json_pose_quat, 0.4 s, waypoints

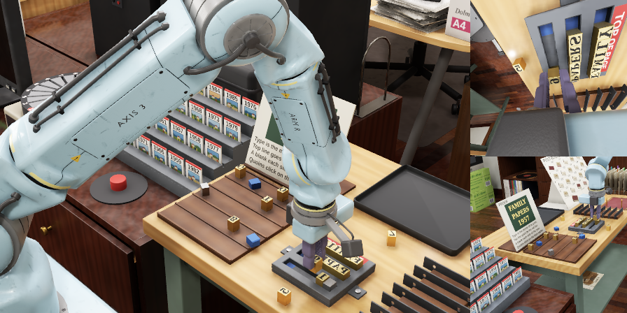R 486 -186 52, 1 0 -100, 100 -1 1, 16. Base. Camera -195 -706 769, 60 61 -53, 71 -70 -1
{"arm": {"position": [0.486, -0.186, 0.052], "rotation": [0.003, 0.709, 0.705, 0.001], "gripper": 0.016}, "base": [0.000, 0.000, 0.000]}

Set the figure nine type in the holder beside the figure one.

{"arm": {"position": [0.486, -0.186, 0.047], "rotation": [0.003, 0.710, 0.704, 0.001], "gripper": 0.010}}
